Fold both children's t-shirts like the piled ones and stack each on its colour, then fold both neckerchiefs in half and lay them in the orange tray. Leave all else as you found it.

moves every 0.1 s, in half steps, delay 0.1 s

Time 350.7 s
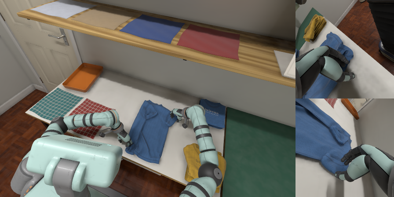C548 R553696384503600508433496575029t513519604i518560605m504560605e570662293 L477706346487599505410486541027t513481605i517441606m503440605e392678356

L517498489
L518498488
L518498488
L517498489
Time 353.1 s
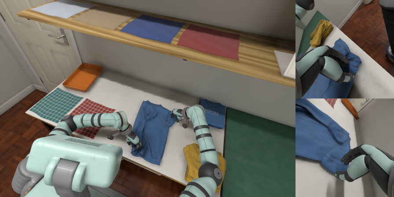C548 R553696384503600508433496574029t513519604i518560605m504560605e570662293 L490699341492600503409491540029t513482605i517440606m503439605e404676358

L564488484499498496500
L566490483498500494500
L565490482498500494500
L563490483498498494500
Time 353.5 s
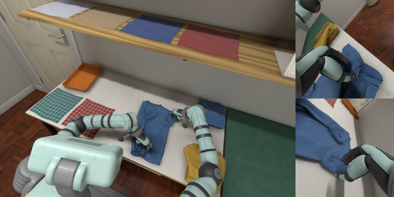C548 R553696384503600508433496574029t513519604i518560605m504560605e570663293 L504698337495600501408495539030t513482605i517440606m503439605e416677358

L563488483497498492500
L558490483498498494500
L534494490
L509496496501500497500
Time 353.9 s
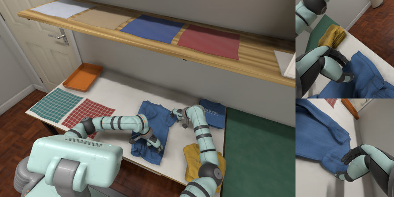C548 R553696384503600508433496574029t513519604i518560605m504560605e570662293 L518696334499600500408499538030t513482605i517440606m503439605e429676355

hold
hold
hold
hold
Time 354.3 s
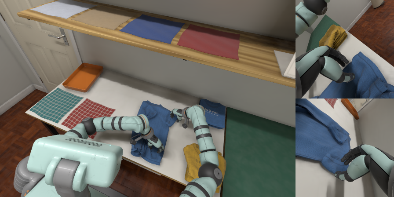C548 R553696384503600508433496574029t513519604i518560605m504560605e570663293 L519696334500600500408500538030t513482605i517440606m503439605e430676354

L476488506500498500500e481506503
L451480513500494500500
L443480516500494500500
L443482516500494500500
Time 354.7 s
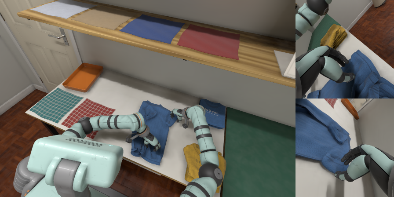C548 R553696384503600508433496574029t513519604i518560605m504560605e570662293 L512694336500600500407500536030t513482605i517440606m503439605e425676356

L443480516500494500500
L445480514500494500500
L445488514500494500500
L446496516500494500500
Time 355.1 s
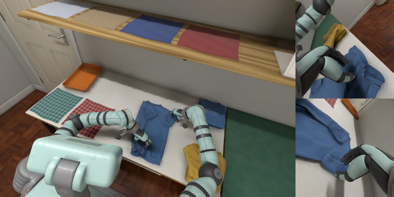C548 R553696384503600508433496574029t513519604i518560605m504560605e570662293 L498690340501600500405501531030t513482605i517440606m503439605e410674359

L445500514499494503500
L445500514499494503500e449506495
L446500516500494500500
L445500514500494500500
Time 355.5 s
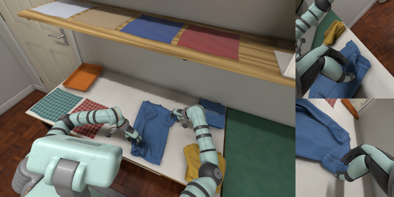C548 R553696384503600508433496574029t513519604i518560605m504560605e570662293 L488691344500600500404500527030t513482605i517440606m503439605e401674359

L447500513498494501500
L451500513500494500500
L469500508501496502500
hold
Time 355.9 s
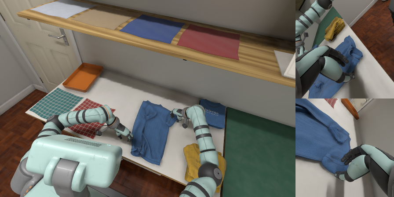C548 R553696384503600508433496574029t513519604i518560605m504560605e570662293 L477691347501600500402501522030t513482605i517440606m503439605e388674357

hold
hold
hold
R486494471497498499500 L505498497500498500500
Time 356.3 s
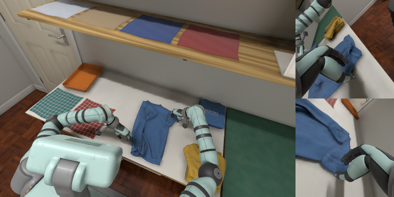C548 R553696384503600508433496574029t513519604i518560605m504560605e570662293 L476691347500600500402500522030t513482605i517440606m503439605e387674357

R472492442496496501500 L509500496500494500500
R468490433497496502500 L514500496500494500500
R468490433495494503500 L514502496500496500500
R469492434495494503500 L513502498500494500500
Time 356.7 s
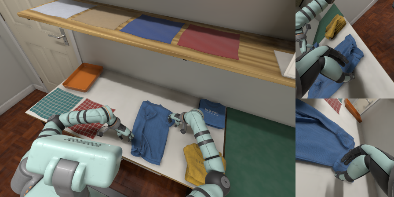C548 R546694371502600506431498572029t513519604i518560605m504560605e577663283 L479692347499600500402499518030t513482605i517440606m503439605e389674357

R467492435494494502500 L513502498500494500500
R466490434494494502500 L512502497502494499500
R466490434495494503500 L512502497
R466490434495494503500 L512500497500496500500
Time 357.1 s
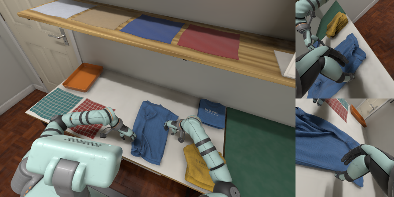C548 R540693359502600503428499570029t513519604i518560605m504560605e581662276 L482693347500600500401500514030t513482605i517440606m503439605e391675357

R467494435494494502500 L514502496500494500500
R469504439 L517508496500494500500
R470516443498498501500 L518514495500494500500e520522494
R471520448499496503500 L520518494502492499500e522526493
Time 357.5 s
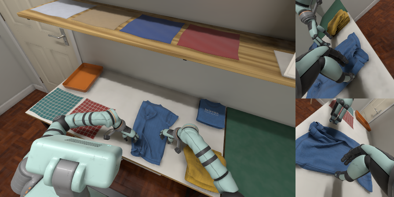C548 R533694345501600500426500568029t513519604i518560605m504560605e585661268 L486695346499600500401499510030t513482605i517440606m503439605e395676357

R471520448 L520518494502492499500
R471520448498498501500 L520516494500494500500
R471520448 L520516494500494500500
R471522448500496500500 L519518492499492498500
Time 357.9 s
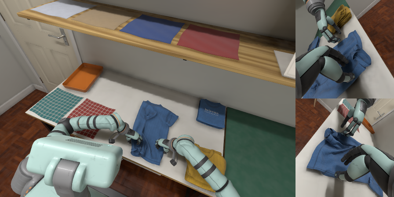C548 R527699333500600500425500566029t513519604i518560605m504560605e587663261 L491700345499600500400499505030t513482605i517440606m503439605e399680356

R473520451 L517516494501494497500
R482516469 L511514495502496499500
R493512490 L502512499
R497510499 L497510499500500500500
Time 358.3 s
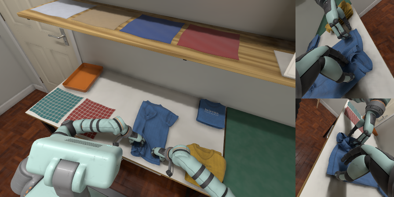C548 R523704325500600501424499565029t513519604i518560605m504560605e588664255 L494704344500600500400500501030t513482605i517440606m503439605e402683355

R498508501 L499508498
R497508499 L499508498
R499510498 L499508498
R499510498 L497510499
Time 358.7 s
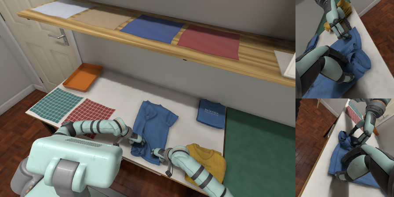C548 R523707325500600500424500565029t513519604i518560605m504560605e587666255 L494706344500600500400500501030t513482605i517440606m503439605e402685354

R499508498 L494510499
L488504500500504500500
L482502505500510500500
L478502507500512500500
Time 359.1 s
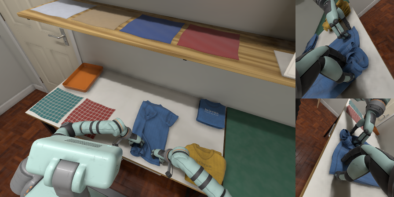C548 R523708325500600500424499565029t513519604i518560605m504560605e587667255 L493708344500600500400500503030t513482605i517439606m503439605e401686353

L477502508500510500500
L477500508500510500500i501500499
Ri500500501 L476500506501510502500
R497498499 L476500506499510503500
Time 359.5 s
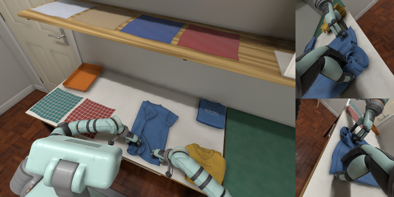C548 R523708325500600500424499565029t513519604i518560605m504560605e587667255 L488708346501600500401501511030t513482605i518439605m503439605e396685353

Rm500500501 L478500507498510501500i500501500m500501500
L478500507500510500500
L476500506501512502500
L476500506501512502500
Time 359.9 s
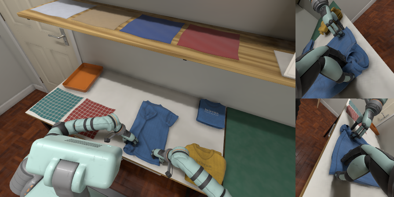C548 R523708325500600501424499565028t513519604i518559606m504559606e587667255 L483708348500600500402500520030t513482605i518440605m503439605e391684353

L478500507500510500500t500501499
R494500502499502498500 L478500507500510500500e488504496
R488500503499506498500 L479500509499510503500e490502495
R484500505500508500500i501501500 L481500508499508503500t500500501e491498497
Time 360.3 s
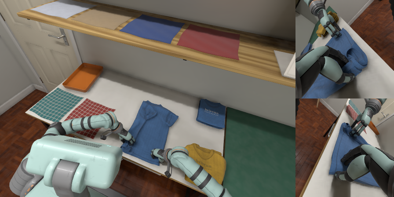C548 R522708326500600500425500566028t513519604i518559606m504559606e587667255 L479708349501600500404501527030t513482604i518439605m503439605e388684352

R486500504500506500500i501501499 L482500505500508500500t500496500i499503500m500502500e489498498
R491500501m499501499 L488500503500506500500t501488498i499507499m500504499
Ri500502500 Lt501482495i499511497m500507498
Lt501489498i500508499m500505499
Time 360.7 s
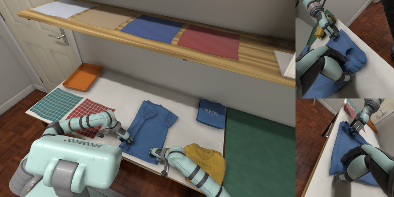C548 R520708327500600500427500569029t513519604i518559605m503560605e586669257 L477708350501600500405501532021t513475603i517443605m503441605e386683352

Lt500498500i500503500
Rm500500501 Lt500504502i500500501m500501501
Rm501501501 Lm500502500
Rt501507499i499497500m501499500 L499492498t500503501m500502500
Rt501513497i499493498m501497499 L499486498
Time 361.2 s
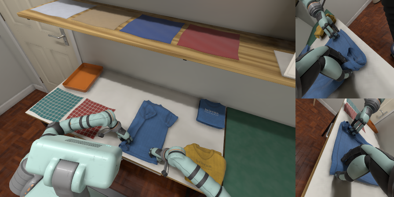C548 R520708327500600500427500569030t513519604i518560605m503561605e586669257 L477708351500600500405500532013t513472603i517447604m503445604e386683352

Rt501513497i499492498m500496499 L499482498t500502501m500501501
Rt500506499i500495499 L501480497i501499501
Rt500499501i500499501 L501480497
Rt499496502i500501501 L501478497m500501500
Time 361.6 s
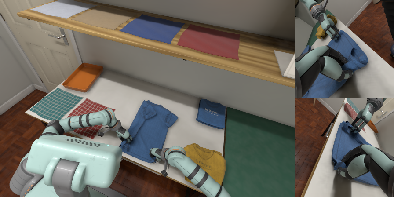C548 R520709327500600500427500569012t514531602i517554604m504557604e586669257 L477705351500600500405500532015t513474604i517447605m503446605e386681353

Rm500500501 L495472496500496500500i500501500
Rm500499501 L490466495500490500500m500501500
Rt500499500 L487462494500486500500t500502500i500499500m500498500
Rt500499500 L486462493500486500500t500507500i500493500m500493500
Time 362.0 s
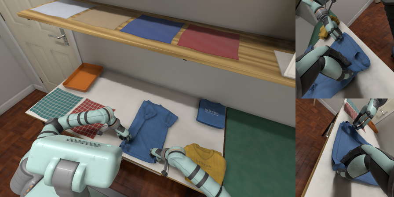C548 R520708327500600500427500569016t513527604i517554604m503556605e586668257 L476699350500600500404500528015t513474604i518447605m503447605e385677355

L491474494500492500500t500507500m500493500
Rt500499500 L496488498m500495500
R499498498
hold
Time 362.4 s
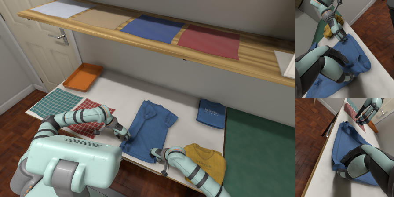C548 R520708327500600500427500569017t513526604i517554604m503556605e586668257 L474694349500600500402500522028t513481604i518440606m503440605e383673356

Rt500499500 Lt500501500i500499500m500499500
Rt500498501i501502501m500501501 Lt500502500m500499500
Rt500494501i501505501m500504501
Rt500492500i500507500m500506500
Rt500493500i500507500m500506500
Ri500506500m500505500
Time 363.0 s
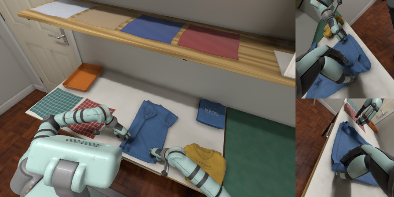C548 R520708327500600500427500569025t513521605i518558605m503558605e586668257 L474694349500600500402500522031t513483604i518439606m503439605e383673356

Rm500504500
Ri500503500
hold
hold
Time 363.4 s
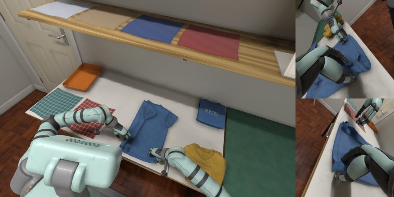C548 R520708327500600500427500569034t512517605i518563605m503563605e586668257 L474694349500600500402500522031t513483604i518439606m503439605e383673356

Ri500501501m500501501
hold
R499494498i500500501m500500501
R500486500 L507496496
R502476503i500499500 L516496492500502500500
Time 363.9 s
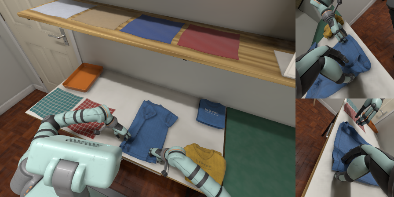C548 R520708327500600500427500569035t512516605i518564606m503564606e586668257 L474694349500600500402500522031t513483604i518439606m503439605e383673356

R503470505m500499499 L521494489
R502468503i500499499 L521494489500502500500
R502468503 L521494489500504500500
R503470505 L521494489
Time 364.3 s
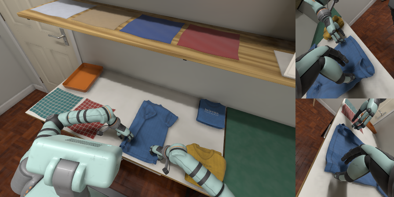C548 R520702328500600500427500569034t512516605i518563606m503563605e587665259 L478694347500600500403500523031t513483604i518439606m503439605e388673357

R516472525500502500500 L526496485500504500500e534510504
R532476549500504500500 L534498483502506499500
R539478560 L538498482502506499500
R543478563500504500500 L540496481500506500500
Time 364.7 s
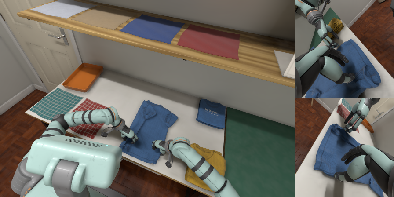C548 R526696336500600500428500570034t512516605i518563605m503563605e586661264 L486693344500600500404499527031t513483604i518439606m503439605e398674359

R540478562 L539496479499508498500
R539476560502504499500 L539498479499508498500
R540476562502504499500 L539496479500506500500
R540478562502504499500 L537496480502506499500
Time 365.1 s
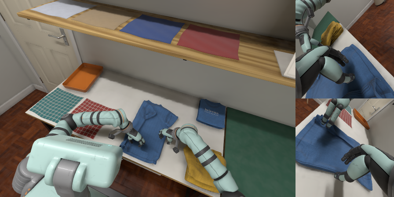C548 R535692350500600499430500572034t512516605i518563605m503563605e584660271 L495693340499600500406500533031t513483604i518439606m503439605e408674359

R536490555503502498500 L534498483
R528502551505502497500 L530502483499502498500
R524508551505502497500 L528504484500502500500e534512490
R523508550505500497500 L529504486500502500500
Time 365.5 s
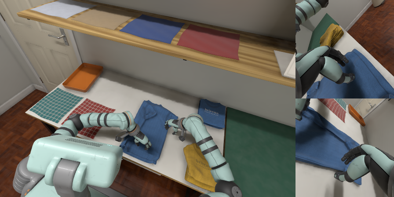C548 R542691361500600501431499572034t512516605i518563605m503563605e581660277 L502694337500600500406500535031t513483604i518439606m503439605e414674359

R525508548505500497500 L528502484
R525510548505500497500 L528502484501502497500
R523510550505500497500 L529504486
R523508550508500497500 L529504486500502500500
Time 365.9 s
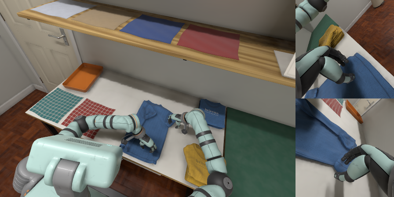C548 R549694375501600504431498572034t512516605i518563605m503563605e574662287 L510695333500600500407500537031t513483604i518439606m503439605e423675356

R523508550 L528502484
R523508547505502497500 L526502485500502500500
R514504532 L515502490
L504498495
